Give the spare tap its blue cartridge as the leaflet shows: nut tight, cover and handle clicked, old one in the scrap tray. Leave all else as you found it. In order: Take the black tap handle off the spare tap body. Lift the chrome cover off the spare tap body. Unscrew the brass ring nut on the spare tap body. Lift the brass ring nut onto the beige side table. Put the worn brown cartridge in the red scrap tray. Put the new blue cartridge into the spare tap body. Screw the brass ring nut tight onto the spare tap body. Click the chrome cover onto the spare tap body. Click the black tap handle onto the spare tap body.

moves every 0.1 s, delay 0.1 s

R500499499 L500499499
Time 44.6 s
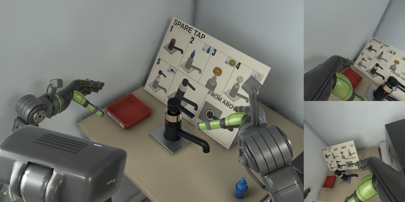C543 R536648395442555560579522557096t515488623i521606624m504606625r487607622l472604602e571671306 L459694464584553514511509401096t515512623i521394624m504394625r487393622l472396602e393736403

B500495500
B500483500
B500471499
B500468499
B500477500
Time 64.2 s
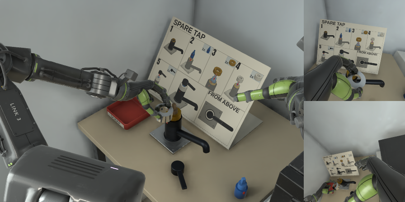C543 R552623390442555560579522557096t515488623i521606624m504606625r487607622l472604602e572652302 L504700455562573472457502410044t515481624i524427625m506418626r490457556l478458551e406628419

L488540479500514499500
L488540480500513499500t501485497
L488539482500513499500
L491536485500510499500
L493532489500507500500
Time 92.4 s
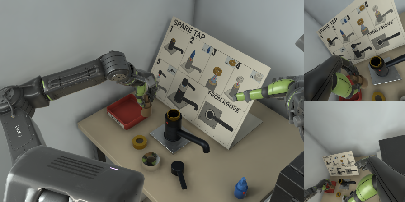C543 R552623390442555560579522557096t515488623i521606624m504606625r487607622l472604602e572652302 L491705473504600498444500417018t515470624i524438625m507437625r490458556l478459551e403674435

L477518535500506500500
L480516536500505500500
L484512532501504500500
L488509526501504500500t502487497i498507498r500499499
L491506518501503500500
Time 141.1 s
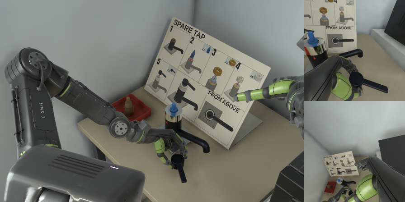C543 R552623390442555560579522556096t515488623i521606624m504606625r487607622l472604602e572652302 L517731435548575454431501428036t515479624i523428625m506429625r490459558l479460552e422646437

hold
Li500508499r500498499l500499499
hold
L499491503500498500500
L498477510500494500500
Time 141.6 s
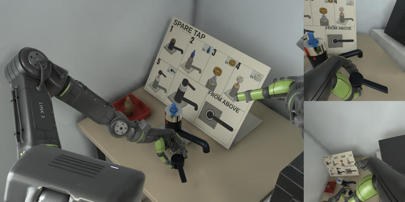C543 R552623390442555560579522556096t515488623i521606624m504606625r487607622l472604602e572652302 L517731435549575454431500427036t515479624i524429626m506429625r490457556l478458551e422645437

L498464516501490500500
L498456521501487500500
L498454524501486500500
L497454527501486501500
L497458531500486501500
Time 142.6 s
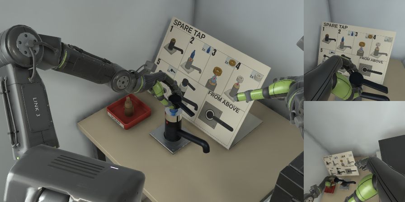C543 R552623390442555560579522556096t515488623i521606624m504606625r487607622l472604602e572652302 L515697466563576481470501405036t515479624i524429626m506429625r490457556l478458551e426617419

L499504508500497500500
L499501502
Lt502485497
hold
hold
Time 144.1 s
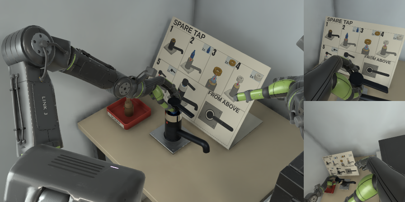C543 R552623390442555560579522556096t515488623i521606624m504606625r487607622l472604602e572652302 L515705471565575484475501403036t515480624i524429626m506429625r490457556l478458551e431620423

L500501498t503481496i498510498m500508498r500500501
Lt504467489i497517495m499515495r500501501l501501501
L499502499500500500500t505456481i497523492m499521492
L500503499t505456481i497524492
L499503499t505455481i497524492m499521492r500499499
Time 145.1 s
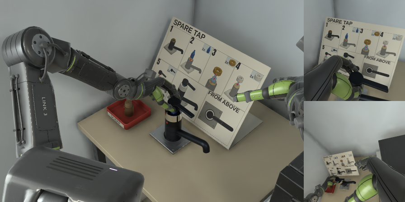C543 R552623389442555560579522557096t515488623i521606624m504606625r487607622l472604602e572652302 L515705471566574485475503403033t517478624i524430625m505430624r490457556l478458551e431621424

L499520499
L499517499
L498505499
L498497499
L499492499
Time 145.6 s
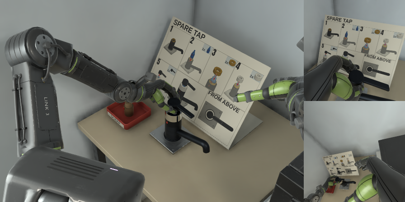C543 R552623390442555560579522556096t515488623i521606624m504606625r487607622l472604602e572652302 L515708470565574485474503403032t520477624i524431625m505431624r490457556l478458551e432622425

L498489499
L498489499t502456480m501521491
hold
hold
hold
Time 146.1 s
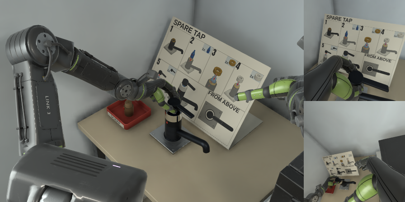C543 R552623390442555560579523556096t515488623i521606624m504606625r487607622l472604602e572652302 L515707470564575484475501403032t519477624i523431625m504430625r490457556l478458551e432620423

L498493499
L498495499t502466488i498517495m501517493
L498496500t500488498i499506499m501506499
Lt500501500i500499500m500499500
Lt499503500i500497500m500497500
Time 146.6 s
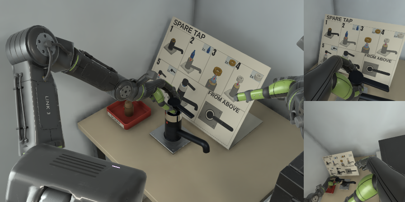C543 R552623390442555560579522557096t515488623i521606624m504606625r487607622l472604602e572652302 L515707471564575484475501403034t519479625i523430625m505430625r490457556l478458551e432621424

Lt499504500i500495500m499495500
Lt498516499i500483500m500483500r500502503l500502504
L500497499t497521499i500478500m501480500r500503504l500501503
L498487499t497515499i500485499m502486499r500502507l501502506
L494477498t498505500l500501503
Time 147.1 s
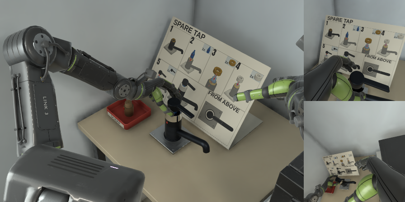C543 R552623390442555560579522557096t515488623i521606624m504606625r487607622l472604602e572652302 L514706471565575484475501403072t517497624i524410626m505410626r490459559l478459554e432621424

L480476492r500501503l500500503
L467478487t500501500i500498500m501498500r500500502l500500502
L466473485r500500502
L471468485t500503500i500497500m500496500r500500502
L479469488l501500501
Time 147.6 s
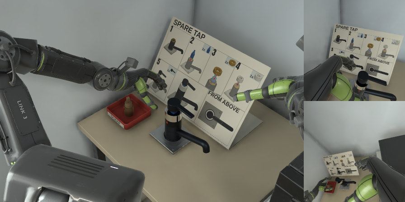C543 R552623390442555560579522557096t515488623i521606624m504606625r487607622l472604602e572652302 L501692466565574485475502403079t515500624i524406625m507406625r490460565l478460558e415617413

L486474492t500502500i500498500e472505483
L491480495
L494487497t500501500l500501501
L497493498
hold
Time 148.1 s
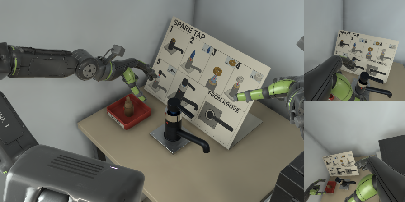C543 R552623390442555560579522556096t515488623i521606624m504606625r487607622l472604602e572652302 L495682463565575485475502403084t515503624i524403625m506404625r490460566l479461559e402618404

hold
hold
hold
hold
hold
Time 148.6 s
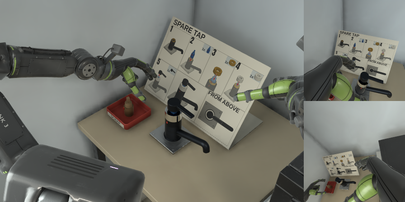C543 R552623390442555560579522556096t515488623i521606624m504606625r487607622l472604602e572652302 L495681463565575484475502403085t515503624i524403625m506404625r490460566l479461560e401618404

hold
hold
hold
hold
hold
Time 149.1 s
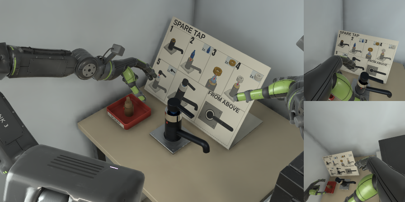C543 R552623390442555560579522556096t515488623i521606624m504606625r487607622l472604602e572652302 L495681463565575484475502403085t515503624i524403625m506404625r490460566l479461560e401618404

done
